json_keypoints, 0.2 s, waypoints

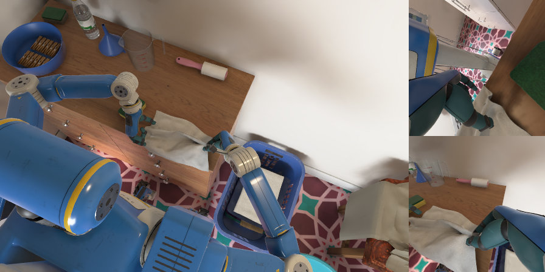R 416 -146 863, -23 59 -77, 97 7 -24, 0, tips 19 35 126, 17 49 125, 6 45 62. L 379 83 833, 24 -43 -87, 97 2 25, 49, tips 15 -3 124, 15 -90 125, 7 -44 74. Base. Camera 104 -253 1791, 34 14 -93, 41 -91 2
{"right": {"points": [443.8, -216.8, 955.6, 405.9, -146.7, 865.3, 425.3, -145.3, 860.5], "thumb": [18.7, 34.5, 125.9], "index": [17.0, 49.0, 124.9], "middle": [6.3, 44.9, 62.0]}, "left": {"points": [350.0, 134.2, 938.1, 411.8, 83.7, 842.1, 345.5, 82.1, 824.7], "thumb": [14.6, -3.0, 124.5], "index": [15.1, -89.8, 125.3], "middle": [6.5, -43.5, 74.3]}, "base": [0.0, 0.0, 0.000]}

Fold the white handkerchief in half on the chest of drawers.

{"right": {"points": [443.8, -216.9, 955.5, 405.9, -146.8, 865.3, 425.3, -145.4, 860.4], "thumb": [17.9, 61.4, 115.7], "index": [20.6, 29.3, 116.1], "middle": [6.3, 44.8, 62.1]}, "left": {"points": [350.4, 136.6, 928.4, 406.1, 84.8, 830.4, 344.7, 85.3, 815.6], "thumb": [14.7, -6.3, 124.5], "index": [15.0, -86.0, 125.3], "middle": [6.5, -43.6, 74.0]}, "base": [-0.1, 0.0, 0.000]}
